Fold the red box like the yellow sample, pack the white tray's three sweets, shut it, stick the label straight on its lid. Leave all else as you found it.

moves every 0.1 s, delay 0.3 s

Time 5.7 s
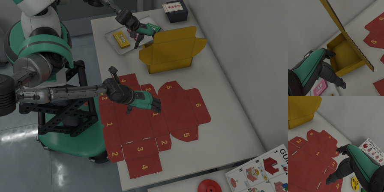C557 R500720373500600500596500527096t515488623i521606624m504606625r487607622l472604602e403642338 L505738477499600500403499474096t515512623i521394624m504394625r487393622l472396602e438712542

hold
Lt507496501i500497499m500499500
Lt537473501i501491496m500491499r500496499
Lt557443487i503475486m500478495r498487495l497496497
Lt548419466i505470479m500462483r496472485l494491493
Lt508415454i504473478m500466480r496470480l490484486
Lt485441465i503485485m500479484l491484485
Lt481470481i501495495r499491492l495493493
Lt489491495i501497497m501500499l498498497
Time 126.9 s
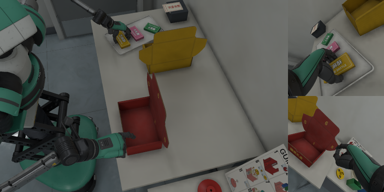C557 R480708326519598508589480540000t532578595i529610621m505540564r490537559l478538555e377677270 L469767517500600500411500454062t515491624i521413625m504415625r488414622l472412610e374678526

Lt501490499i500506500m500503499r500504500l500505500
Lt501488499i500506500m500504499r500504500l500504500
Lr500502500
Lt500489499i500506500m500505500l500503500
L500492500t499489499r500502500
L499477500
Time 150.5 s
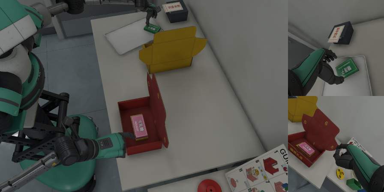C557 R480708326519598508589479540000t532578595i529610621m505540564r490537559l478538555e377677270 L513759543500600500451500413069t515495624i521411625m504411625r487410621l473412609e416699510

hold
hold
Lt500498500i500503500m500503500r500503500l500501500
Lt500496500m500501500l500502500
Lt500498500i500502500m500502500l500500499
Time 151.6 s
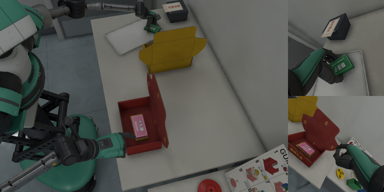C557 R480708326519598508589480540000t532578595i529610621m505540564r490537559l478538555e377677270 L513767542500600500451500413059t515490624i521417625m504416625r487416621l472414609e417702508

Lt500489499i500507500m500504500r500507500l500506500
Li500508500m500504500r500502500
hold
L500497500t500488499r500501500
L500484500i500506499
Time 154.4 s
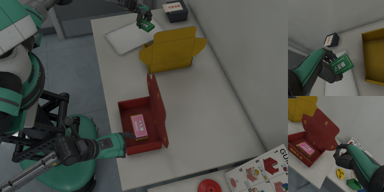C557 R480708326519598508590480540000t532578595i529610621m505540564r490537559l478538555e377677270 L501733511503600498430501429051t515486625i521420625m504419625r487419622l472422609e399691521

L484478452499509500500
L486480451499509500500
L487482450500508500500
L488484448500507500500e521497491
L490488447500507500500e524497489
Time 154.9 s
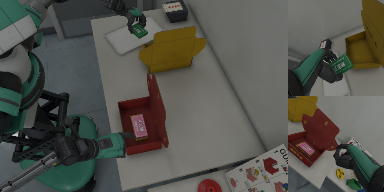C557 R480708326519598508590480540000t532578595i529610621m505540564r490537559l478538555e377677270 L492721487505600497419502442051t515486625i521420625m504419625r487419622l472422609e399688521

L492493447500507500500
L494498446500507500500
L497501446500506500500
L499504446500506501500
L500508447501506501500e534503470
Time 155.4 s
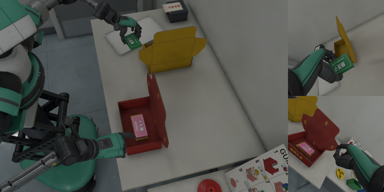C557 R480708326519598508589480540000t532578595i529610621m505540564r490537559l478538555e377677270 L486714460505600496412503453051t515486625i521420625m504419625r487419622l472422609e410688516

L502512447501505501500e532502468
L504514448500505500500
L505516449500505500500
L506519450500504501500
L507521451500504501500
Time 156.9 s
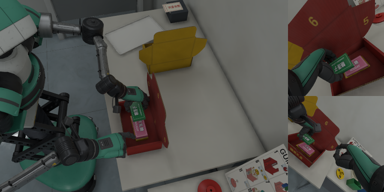C557 R480708326519598508590480540000t532578595i529610621m505540564r490537559l478538555e377677270 L494742380500600500403500477051t515486625i521420625m504419625r487419622l472422609e444698457

L500516502t500497500i500502500m500501500r500501500
L500506501t500501500i500499500m500499500r500499500l500499500
Lt500501500m500499500r500498500l500498500
Lt500501500i500498500m500498500r500497500l500497500
Lt500502500i500498500m500498500
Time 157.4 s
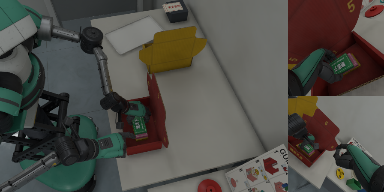C557 R480708326519598508589480540000t532578595i529610621m505540564r490537559l478538555e377677270 L495758375500600500402500478052t515486625i521419625m504419626r487419622l472422609e442705452

Lt500503500i500497500m500497500r500498500l500497500
Lt500506500i500496500m500496500r500496500l500491500
Lt500504500r500497500l501494500
Ll501498500
Ll500499500
Ll500499500
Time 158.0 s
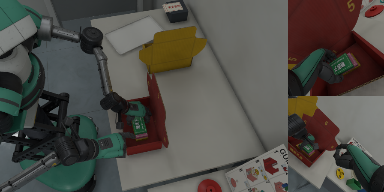C557 R480708326519598508589480540000t532578595i529610621m505540564r490537559l478538555e377677270 L495758375500600500402500478063t515492625i521414625m504414626r487414622l472413609e442705452

Ll500498500
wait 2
R500499500 L500479501t500502500i500497500m500498500r500497500l500498499e503489502
R500498500 L499461503t500503500m500497500e505481505
R499496501 L494460513498499499500t500505500i500496500m500496500r500495500l500496498
R499496505 L488473525497498499500t500503500r500497500
R500496517501502498500 L485482538495497500500t500505500i500495500m500495500r500495500l499493498
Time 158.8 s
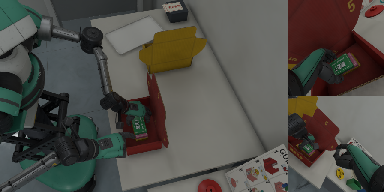C557 R480708326519598508590480540000t532578595i529610621m505540564r490537559l478538555e377677270 L495756375500600500402500478066t515494625i521413625m504413625r487412622l473411609e443704452

R501495528501504495500 L482488544494496500500t500503500i500497500m500497500r500497500
R501494534501505494500 L480491547493496500500t500506500i500494500m500494500r500495500l499493497e486502553
R501494536502504494500 L480491547493496500500t500503500i500497500m500497500r500497500e482500553
R501494536502504494500 L480491547494497500500t500505500i500495500m500494500r500495500l500495498e477500551
R501494536502505494500 L480491547494497500500m500496500e472500549
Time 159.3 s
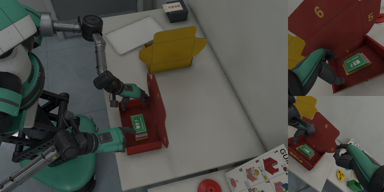C557 R480706332522597509590476537000t532578595i529610621m505540564r490537559l478538555e379677270 L489741389501600493403500474079t515500625i521406625m504406626r487405622l473406607e442701469

R501494536502505495500 L480491547494496500500t500505499i500496500m500494500r500494500l500496498e468498548
R501495534502504495500 L480492547494496500500i500497500m500497500r500496500l500498499e463496547
R501496522501503496500 L480492546494497500500t500505499i500495499m501495500r500495500l500496498e458493545
L481492543494497500500
R499500500500500500500 L487494527
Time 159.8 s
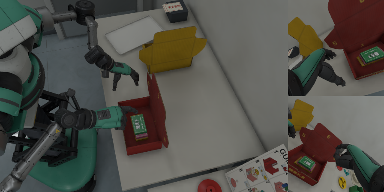C557 R481703351532594510590466529000t532578595i529610621m505540564r490537559l478538555e394681271 L479736413504598481405497468093t515507624i521399625m503399626r487399622l472400604e429700497

hold
hold
hold
hold
hold
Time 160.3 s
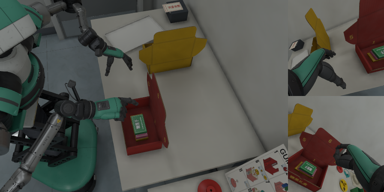C557 R481702357536593510589463526000t532578595i529610621m505540564r490537559l478538555e400682272 L472733430505596473407495464096t515512623i521394624m504394626r487393622l472396602e412697513

R499499501
hold
hold
hold
B499498501
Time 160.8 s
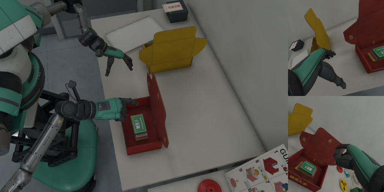C557 R482702356536593510589463526000t532578595i529610621m505540564r490537559l478538555e400682272 L472733430505596474407495465096t515512623i521394624m504394626r487393622l472396602e413697512

B496493502
B492486504
L499499498 B489479506
B485472508
B482465509
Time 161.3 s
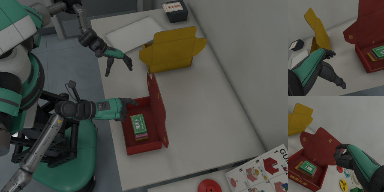C557 R481702356535593510589463527000t532578595i529610621m505540564r490537559l478538555e400682271 L472734429505596473407495464096t515512623i521394624m504394626r487393622l472396602e412697511

B479460511
B477457512
B476455513
B476454513
B476454513
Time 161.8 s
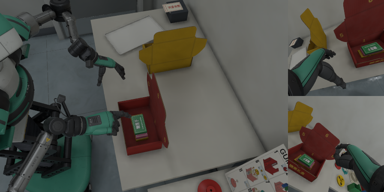C557 R475702342535593511588463529000t532578595i529610621m505540564r490537559l478538555e397682256 L463733414506596474408495461096t515512623i521394624m504394626r487393622l472396602e402697497

B476456512
B478459512
B480463511
B483468509
B486475507
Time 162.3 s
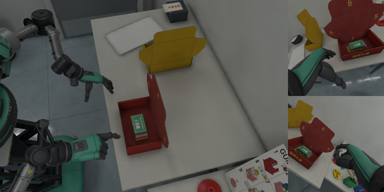C557 R466702321535593513587463533000t532578595i529610621m505540564r490537559l478538555e392682233 L451733394507596474410495457096t515512623i521394624m504394626r487393622l472396602e386697474

B490482505
B494489503
L500500502499500500500
hold
hold
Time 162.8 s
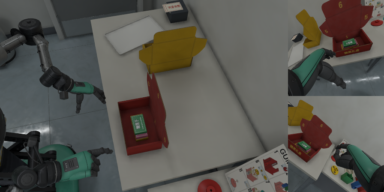C557 R462702310534593514586463536000t532578595i529610621m505540564r490537559l478538555e390682218 L444733382508596475411495454096t515512623i521394624m504394626r487394622l472396602e376697458

L500500501
hold
hold
hold
hold
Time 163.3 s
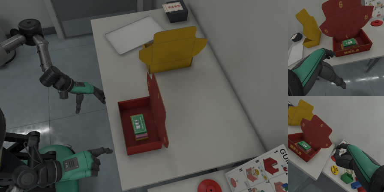C557 R462702310534593514586463536000t532578595i529610621m505540564r490537559l478538555e390682217 L444733382508596474411495454096t515512623i521394624m504394626r487394622l472396602e376697457

Lt502500500i500499500
Lt525484503i501491496m500495499r500498499
Lt552455494i503479488m500486497r499490496l498497498
Lt556427475i504470480m500471491r498480490l495494496
Lt527414456i504471476m500466484r497472484l491487490
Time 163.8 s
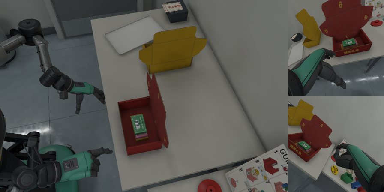C557 R462702310534593514586463536000t532578595i529610621m505540564r490537559l478538555e390682217 L444733382508596474411495454096t517511623i521393624m504394626r487393622l472396602e376697457

Lt489427458m500471481r496473480l490483484
Li502491491m500485489
Li501496495m500493493
Lt491495499i501497496m500497497
Rt501500500i500501500 Lt496498500i500497496m500500499
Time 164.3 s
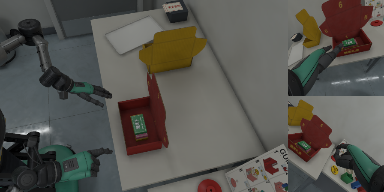C557 R462702310534593514586463536000t532578595i529610621m505540564r490537559l478538555e390682217 L444733382508596474411495454034t569405578i526360602m504351607r483359602l463382591e376697457

Rt507504499i500508497m500498509r500500502 Lt498499499i500497496m500500499
Rt516510495i499517491m500509542r500499523l500498509 Lt499500500m500498497
Rt520517489i498527481m499558561r496528556l496508536
Rt515520482m500606531r493584550l486549548 Lt501500500
Rt506517482m499595497r493604512l480581522
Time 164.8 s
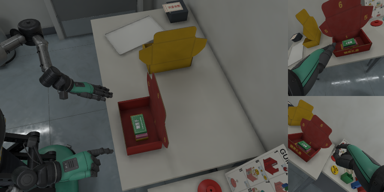C557 R462702310534593514586463536000t537580595i529615619m505538571r490537561l478537555e390682217 L444733382508596474411495454026t555396574i526359600m504351607r482356598l461380589e376697457

Rt500510489i499506493r496575482l486569496 Lm500501500
Ri500505495l496538480 Lm500497496
Rm500509491r500509492l500512489 Lt501500500
R505499504t500499501l501506494 L505498504498499500500
R522498515500500501500t501500500r500501498 L521495517492495500500t499500500
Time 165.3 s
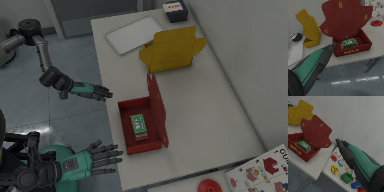C557 R462702310534593514586463536025t555604574i527641599m504646609r483640603l459614594e390682217 L444733382508596474411495454026t556396574i526359600m504352608r482356598l461380589e376697457

R537497527499499502500t501500500 L537492530486491500500t497499500
R545497533499499502500 L545491537484489499500
R546496534499499502500 L544491536484489499500t499499500
R545495533t501500500e541503539 L543489535484489499500
R543494532500500501500t501500500e536499539 L542489534484488499500
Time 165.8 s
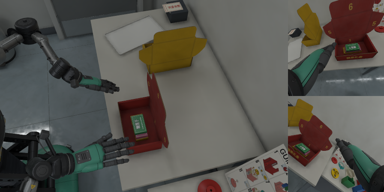C557 R472701317532594513586465537030t556604574i527644597m504653602r483644598l460623585e401685223 L455731389510592462415488448027t555396574i526359600m504350606r482356598l461380589e373697459

R543494532500500501500 L541490534484488499500e507499497
R544496534t498501500 L541491533484488499500t500500501
R544495535500499500500 L540489532484487498500
R543496535500499501500t499500500 L537491529485487498500
R542495535500500501500t501499500 L535490526485487498500t500500499
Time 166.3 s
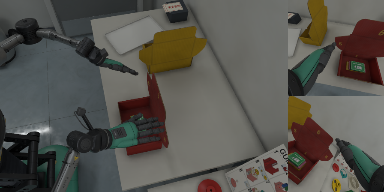C557 R495699334528595513587469538030t557604574i527644597m504653602r482645597l460623585e423687243 L478726406520577440427471438027t556396574i526359600m504350606r482356598l461380589e373697458

R541496537t501500500 L531490520485488497500
R539497539500500500500 L525493511485488495500
R529499540500501499500t499500500 L521495502485489492500
R506503539501503497500e502494535 L520497496485491490500
R483507533502505493500 L520498495486493489500
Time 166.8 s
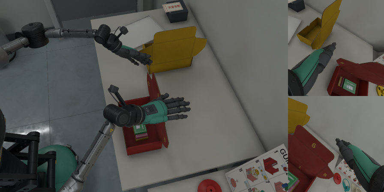C557 R518698353525596512588472539030t556604574i527644597m504653602r482645597l460623585e434684269 L497720419538557427440455434027t555396574i526359600m504350606r482356598l461380589e381699454

R464511523503505490500 L523498496486493488500e506511492
R461516518504506489500 L523499498487493490500e508509491
R481519523504505489500 L514500499492496494500
R501521527503504491500 L505500500
R507522519501502495500
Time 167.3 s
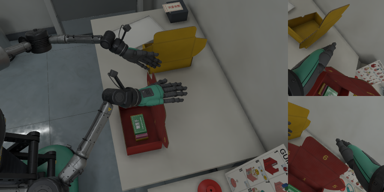C557 R513702370535593513587463532030t555604574i527644597m504653602r482645597l460623585e436684283 L510718417556528423441448438027t555396574i526359600m504350606r482356598l461380588e383704451

R502519506 Ll499498497
R493511497
R486505495
R485507496t499501500
R487510497t498501501
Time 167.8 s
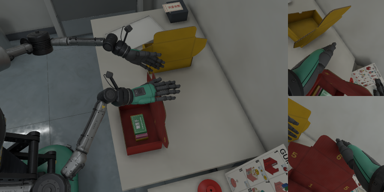C557 R512712378545588514584453526030t555604574i527644597m504653602r482645597l460623585e435691287 L512718418559523423441447439027t555396574i526359600m504350606r482356598l461380588e384706449

R490514497t499500502e499503493
R491517496t500498503
R487520495t501498503
R482524494t501497504 Lm500501500
R479526493t501496506i499497503 Lm500497496
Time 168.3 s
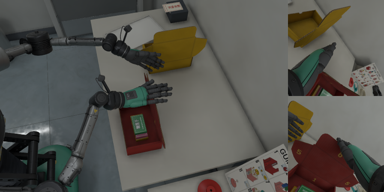C557 R505714377546587516583451526027t555606570i527644597m504653602r482645597l460623585e435694282 L512717417559523423441447439027t555396574i526359600m504350606r482356598l460380588e384706449

R480530493497501501500t501496508
R490535495499501494500t500496509i500498501
R500535499501501488500t499496509i500502497e495519495
R504528501503501484500t498497506e495518499
R505522501504501483500t498497505i500502498
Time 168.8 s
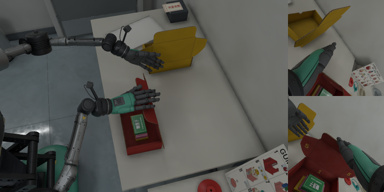C557 R494721374549586517582448525027t557605571i526641600m504653602r482645597l460623585e433698276 L512718417559523423441447439027t555396574i526359600m504350607r482356598l460380588e384706449

R507517501505500482500t500497504
R510515502505500482500t499499503
R511513503505500482500t499499503
R512512503505500482500t497500502e495513512
R513511502505500481500t499501500e496511516
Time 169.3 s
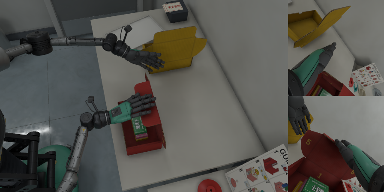C557 R497732375572565523563424519033t557601578i526643597m504654602r482645597l460623585e430709275 L512718417559523423441447439027t555396574i526359600m504350606r482356598l460380588e385706449

R511507501504500485500
R503497500500500499500t499501499
R497487497496501512500t499501499
R493480496494501518500t499501499
R491480496494500519500t499501499e507481487
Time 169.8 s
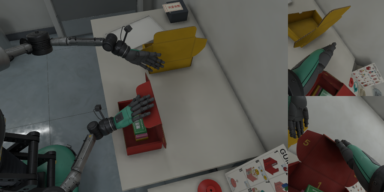C557 R502735377587541527539409512032t556602578i526643597m504654602r482645597l460623585e428715281 L512718417559523423441447439027t555396574i526359600m504350606r482356598l460379588e384706449

R490478496494500519500t499501498e508478490
R491475492494500519500e508476490
R495468484494500518500t499501499e506473485
R499461476494500518500e505469482
R500456471494500518500t501500500e503467480
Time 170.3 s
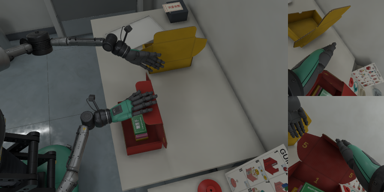C557 R498726375570568522565427520030t555604575i526643597m504654602r482645597l460623585e431708275 L512718417559523423441447439027t555396574i526358600m504350606r482356598l460379588e384706449

R499461472495500517500e502471484
R499476484e501482491
R499493495499500504500 Ll500498497
R500500500
hold
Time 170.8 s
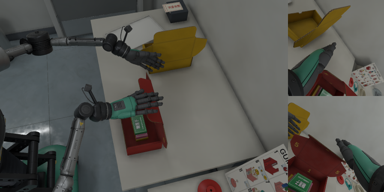C557 R496707362546588514584452526030t556604575i526643597m504654602r482645597l460623585e433692266 L512718417559523423441447439027t555396574i526358600m504350606r482356598l460379588e384706449

Re499506502
R499500501e498520505
Re496533510
Re494540513
Re492539516
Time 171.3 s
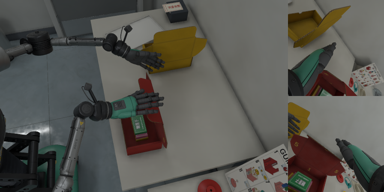C557 R496706361545588514584453527030t556604575i526643597m504654602r482645597l460623585e433691266 L512718417559523423441447439027t555396574i526358599m504350606r482356598l461379588e384706449

R500501500e490538519
Re487537522 Li501497496
Re485535525
R499500500e483533528
Re483529528
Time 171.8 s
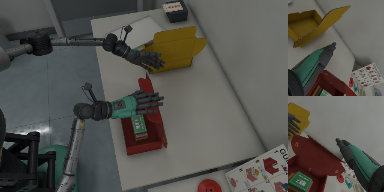C557 R496706362545588514584453526030t556604575i526643597m504654602r482645597l460623585e429710274 L512718417559523423441447439027t555396574i526358599m504350606r482356598l461379588e384706449

hold
R500500500
hold
hold
Li500498498
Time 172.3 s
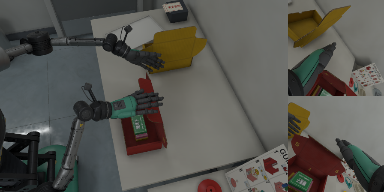C557 R496706362545588514584453526030t556604575i526643597m504654602r482645597l460623585e422725286 L512718417559523423441447439027t555396574i527358599m504350606r482356598l461379588e384706449

R498499496503500503500 L498500498500500499500i500497497
R496497486508501508500e499501491 L495500494501500496500
R494496478512501512500 L495499486501500495500i500498497
R494495474514501514500 L499499477
R494495474514502514500 L503499476
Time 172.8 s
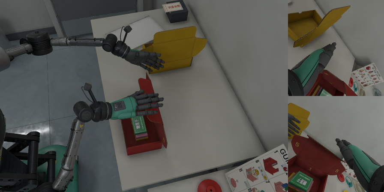C557 R495706361542589516586455525030t556604575i526643597m504654602r482645597l460623585e422725286 L512718417559522423440448439028t555396574i527356597m504350606r482356598l461379588e384706449

R495494474514502514500 L503500486i500498498
R495493474514502514500e499500486
R496493474513501514500 Li500498497
R497492473513501514500 Li500499499
R499493474514501515500 Li500501501
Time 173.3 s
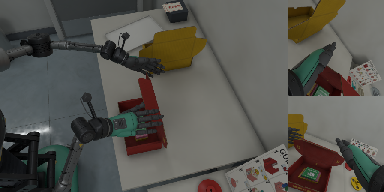C557 R492704348521590539595472513030t556604575i526643597m504654602r482645597l460623585e420728280 L512718408560521423438451438028t555396574i527356596m504350606r482356598l461379588e384708448

R501495476514502514500 Li500502502
R505498481513502514500 Li500501501
R509501488513504513500
R512504494514508510500
R515508500514511508500 Li500501501l499498497
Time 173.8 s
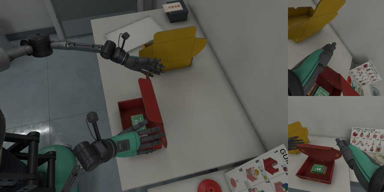C557 R490700335500580560600495506030t556604575i526643597m504654602r482645597l460623585e419728276 L512718409560521423438451439028t555396574i527356597m504350606r482356598l461379587e384708448

R519512505514511508500
R522513509513511508500e497504503 Lm500501500
R524514510513512508500e498502499 Lm500497496l500498497
R526514509514512508500e500500497
R526514509514512508500e500500501
